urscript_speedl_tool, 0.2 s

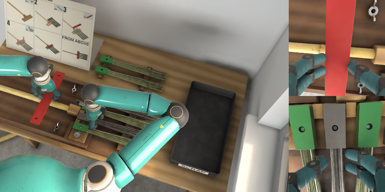R -150 1234 534, -1 100 0, 29 0 96, 26, tips 0 -22 145, 12 21 146, -12 20 146. L -351 1185 618, -8 100 3, 95 9 -29, 33, tips 0 25 145, 12 -25 146, -12 -25 146. Base. Camera 1269, 3 88 47, 100 -4 0

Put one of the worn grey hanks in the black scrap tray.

speedl(in_tool([0.000, 0.000, 0.000, 0.00, 0.00, 0.00]), a=5) # right
rq_move(216) # right
set_thumb([0.000, 0.016, 0.000]) # right
set_index([0.000, -0.026, -0.001]) # right
set_middle([0.000, -0.024, 0.001]) # right
speedl(in_tool([0.000, 0.000, 0.000, 0.00, 0.00, 0.00]), a=5) # left
rq_move(219) # left
set_thumb([0.000, 0.000, 0.000]) # left
set_index([0.000, 0.000, 0.000]) # left
set_middle([0.000, 0.000, 0.000]) # left
set_base([0.000, 0.000, 0.00])
